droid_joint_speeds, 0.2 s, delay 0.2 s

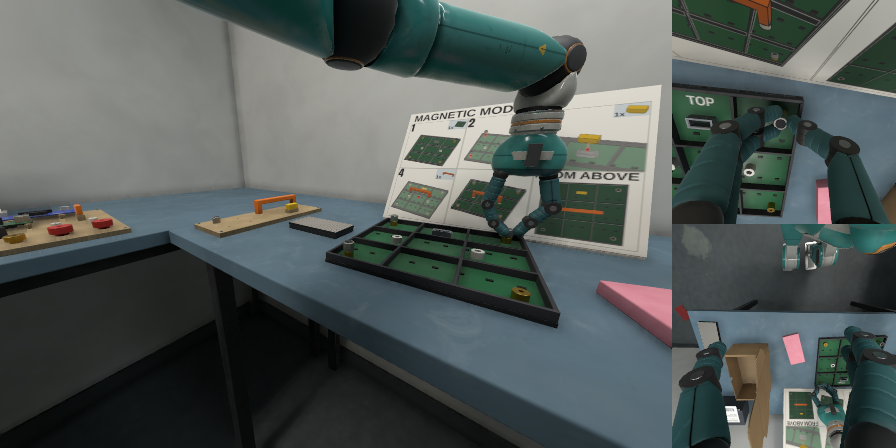R joints 144 77 -63 129 137 -101 2, 289 -150 1085, 0 0 -100, 0 100 0, 126, tips 0 -75 146, 12 74 147, -12 74 147. L joints 120 23 -84 43 -82 86 -42, 641 -5 834, 1 0 -100, 5 -100 0, 4, tips 0 11 145, 12 -10 146, -12 -11 146. Torso joints 371. Base. Head 33 16. Camera 172 50 941, 81 52 -27, 54 -84 0

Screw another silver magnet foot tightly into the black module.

[0.00, 0.01, 0.00, 0.00, 0.00, 0.00, 0.00, 0.00, 0.000, 0.000, 0.000, 0.000, 0.000, 0.000, 0.000, 0.000, 0.000, -0.03, 0.02, 0.07, 0.05, -0.04, 0.02, -2.06, 1.00, 0.000, 0.006, 0.001, 0.000, 0.000, 0.000, 0.000, -0.005, 0.000, 0.000, 0.000, 0.000, 0.00, 0.00, 0.00]
